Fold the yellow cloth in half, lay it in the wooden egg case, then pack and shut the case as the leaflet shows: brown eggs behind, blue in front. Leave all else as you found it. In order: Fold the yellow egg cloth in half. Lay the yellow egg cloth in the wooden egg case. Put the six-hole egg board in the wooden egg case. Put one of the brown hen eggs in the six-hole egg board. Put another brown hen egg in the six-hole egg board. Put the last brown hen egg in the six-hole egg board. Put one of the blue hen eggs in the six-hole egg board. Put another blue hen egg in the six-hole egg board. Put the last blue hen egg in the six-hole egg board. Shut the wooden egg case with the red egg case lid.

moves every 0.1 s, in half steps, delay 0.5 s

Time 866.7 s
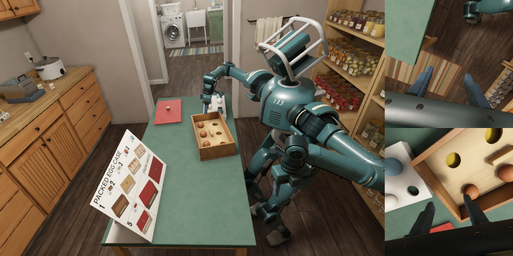C536 R506681542487599502481500402056e548639604 L568671370500600500599500514060e636640349

R529538529500506494500
R511528512
R503510505
hold
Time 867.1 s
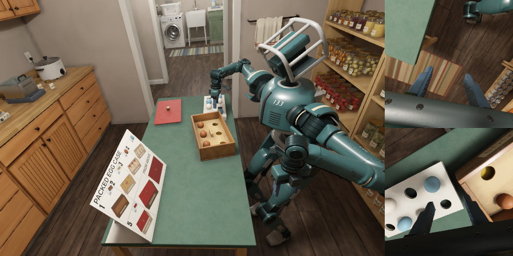C536 R523684559496600500472499404056e575639611 L568670370500600500599500514060e635641349

hold
R498516499
R498532501
R499546502
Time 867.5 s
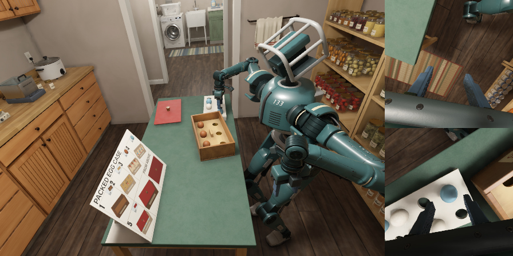C536 R529690565500600500469500405056e589638611 L568671370500600500599500514060e636641349

R497550503
R498544501e496502501
R499534502501498502500
R499518502
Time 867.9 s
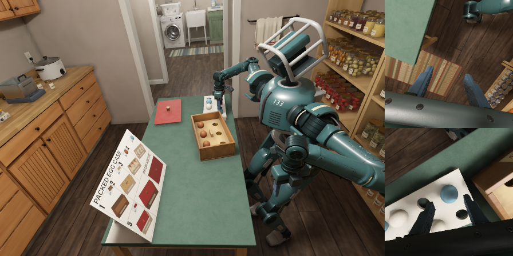C536 R529692565500600500469500405056e589638611 L568671370500600500599500514060e636641349

R500506500500500500500
hold
hold
R500500500500500500484
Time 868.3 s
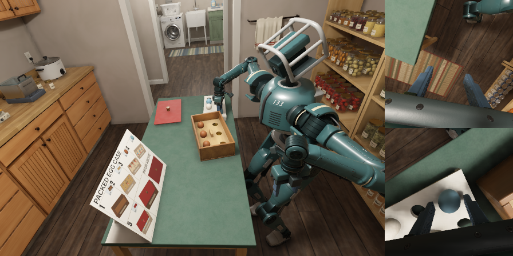C536 R528701566500600500469500405056e588637611 L568671370500600500599500514060e636641349

hold
hold
hold
hold
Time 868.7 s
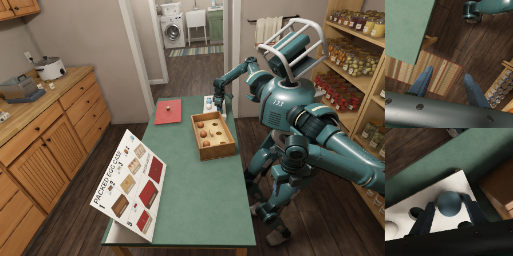C536 R528703566500600500469500405056e588637611 L568670370500600500599500514060e635641349

hold
R501474502
R501446502
R501416498
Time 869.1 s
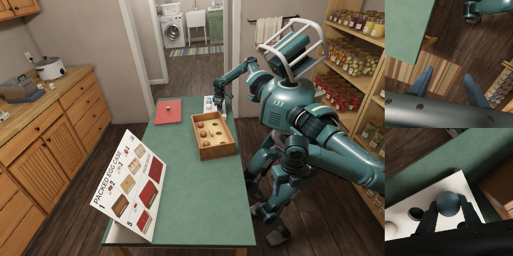C536 R528703565500600500469500405041e588637611 L568671370500600500599500514060e635641349

R499402489e485514502
R497410460500498500500
R495432430500496500500
R494464405500494500500
R492488391498492499500
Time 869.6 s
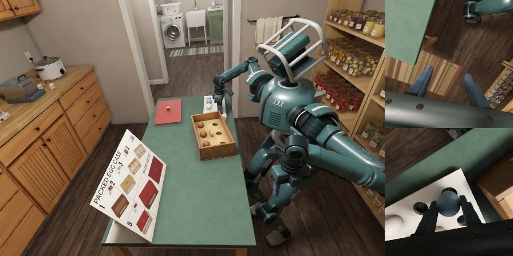C536 R528696566500600500469500405041e589637611 L568671370500600500599500514060e635641349

R491500385498492499500
R493502386498492499500
R495502386500492500500
R495502386500492500500e361500420
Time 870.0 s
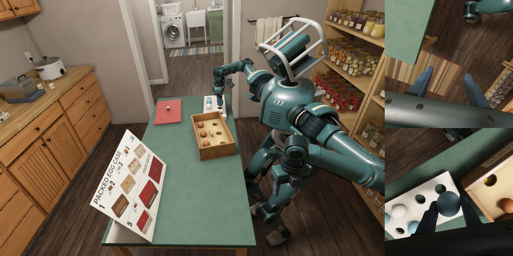C536 R528680558499600500470500404041e580639611 L568671370500600500599500514060e636640349

R493502386498492499500e373496405
R493502388498492499500e390492398
R493502388498492499500
R495502388498492499500
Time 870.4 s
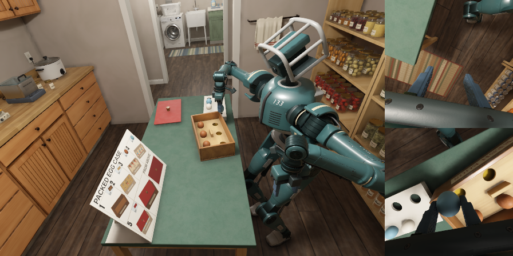C536 R527678533500600501477500403041e551639605 L568671370500600500599500514060e636641349

R495502388498492499500
R496502393499494502500
R496500413499494502500
R495500438
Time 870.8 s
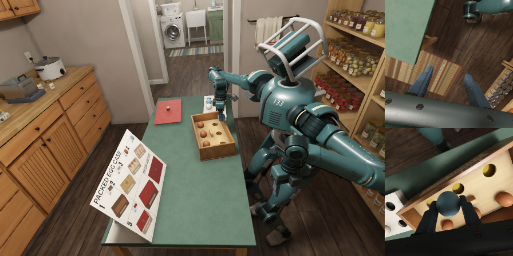C536 R526679512500600501481501402041e523638585 L568671370501600500599500514060e636641349

R497500468498498499500
hold
hold
hold
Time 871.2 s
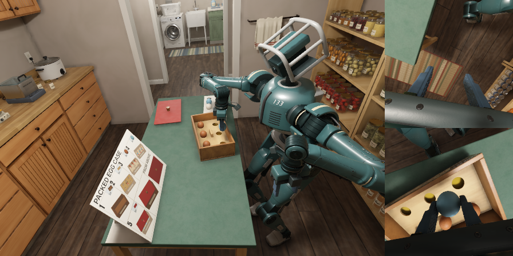C536 R525679486500600501487501401041e508638561 L568671370500600500599500514060e636641349

hold
R501518502
R501542504
R503566505
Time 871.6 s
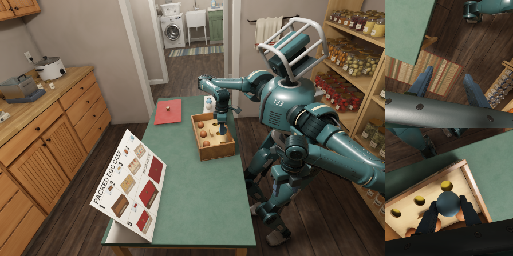C536 R524679480500600500488500401041e505638552 L568671370500600500599500514060e636641349

R502578507
R502574507e505530512
R501560504e504522507
R501540502e503518503
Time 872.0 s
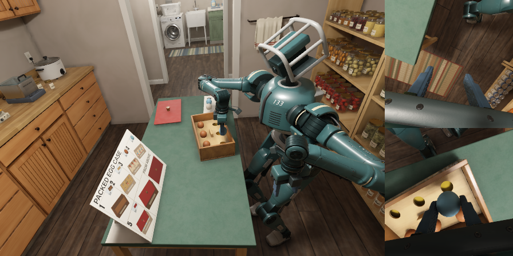C536 R524682480500600500488500401041e505638552 L568671370500600500599500514060e636641349

R502526501
R500512500
R501508502500498500514
hold
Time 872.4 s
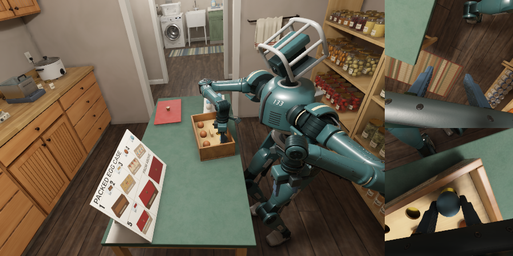C536 R525697482500600500488500401041e506646555 L568671370500600500599500514060e636641349

hold
hold
hold
hold
